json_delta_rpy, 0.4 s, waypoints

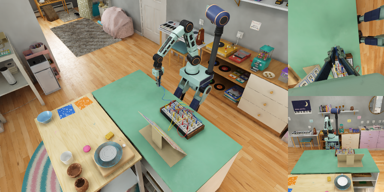R 434 -45 203, 0 4 -100, -100 0 0, 7. Base. Camera 1296 1012 1342, -40 -61 -68, -81 59 -6

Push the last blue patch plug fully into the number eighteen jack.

{"arm": {"position": {"x": -35.2, "y": 113.7, "z": -12.9}, "rotation": {"roll": 26.4, "pitch": 0.6, "yaw": -3.4}, "grip": 0.00}}
